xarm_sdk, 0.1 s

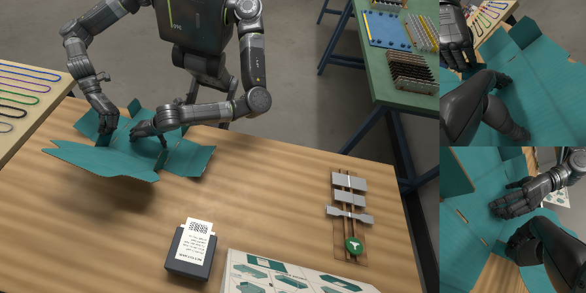R 520 -120 71, 57 0 -82, -1 100 0, 0, tips 18 41 124, 21 54 125, 4 54 125, -12 53 121, -27 49 109. L 462 16 15, 2 -3 -100, 0 100 -3, 96, tips 15 13 122, 21 -106 124, 4 -107 125, -13 -107 122, -28 -103 103. Base. Camera 884 427 762, -55 -17 -82, -36 93 5
right.set_servo_cartesian([519.6, -119.5, 70.9, 180.0, 34.9, -179.7])
right.set_gripper_position(0)
right.move_thumb(17.5, 40.9, 124.2)
right.move_index(20.8, 53.6, 125.3)
right.move_middle(3.5, 53.8, 125.2)
right.move_ring(-12.4, 53.5, 121.5)
right.move_little(-27.3, 49.4, 108.8)
left.set_servo_cartesian([461.5, 16.0, 14.7, -178.3, 1.0, -179.9])
left.set_gripper_position(850)
left.move_thumb(14.8, 12.6, 122.1)
left.move_index(21.4, -105.5, 124.2)
left.move_middle(4.3, -106.7, 124.9)
left.move_ring(-12.6, -106.7, 121.6)
left.move_little(-27.6, -103.0, 103.0)
base.move(0.0, 0.0, 0.0)

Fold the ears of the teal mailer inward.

right.set_servo_cartesian([525.5, -119.7, 71.6, 179.9, 35.8, -179.6])
right.move_thumb(15.9, 40.3, 124.2)
right.move_index(20.9, 54.6, 125.3)
right.move_middle(3.5, 54.3, 124.8)
right.move_little(-27.3, 49.2, 108.7)
left.set_servo_cartesian([459.2, 20.3, 2.1, -179.9, 0.2, -180.2])
left.set_gripper_position(786)
left.move_thumb(13.8, 7.6, 123.1)
left.move_index(21.4, -105.9, 124.6)
left.move_middle(5.7, -89.3, 127.0)
left.move_ring(-12.7, -106.5, 121.5)
left.move_little(-28.6, -104.2, 102.1)
base.move(0.1, 0.0, 0.0)
